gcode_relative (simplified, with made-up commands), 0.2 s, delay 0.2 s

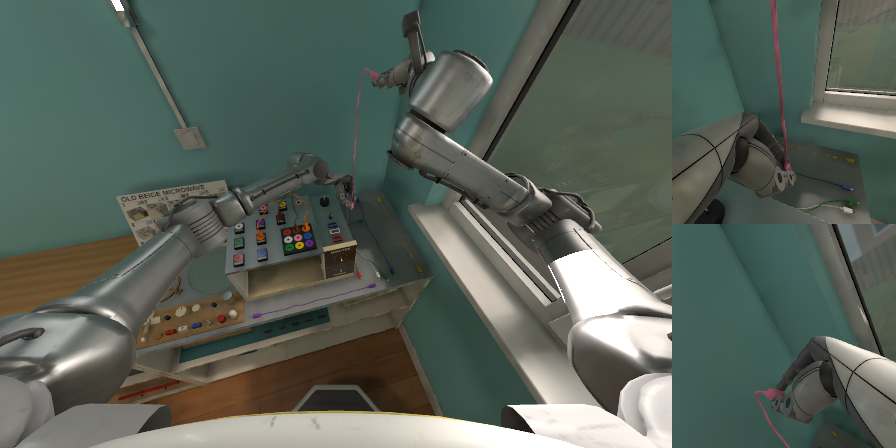R 679 -100 1480, 71 58 -39, 67 -72 16, 2, tips 16 37 134, 18 60 135, 7 49 69, -11 47 61. L 731 -55 1069, -31 -38 -87, -79 62 1, 0, tips 17 -39 134, 17 -61 135, 7 -47 77, -11 -44 69. Base. Head 0 49. Camera 136 -1 1636, 66 0 -75, 0 -100 0

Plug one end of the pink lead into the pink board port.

T1 G91 G1 X0.0 Y0.0 Z0.0 A0.0 B0.0 C0.0 S0.0
T2 G91 G1 X0.0 Y0.0 Z0.0 A0.0 B0.0 C0.0 S0.4
T2 M100 (index) 0.5 0.5 -1.0
T2 M100 (middle) 0.0 0.0 -1.0
T2 M100 (ring) 0.0 0.0 -1.7
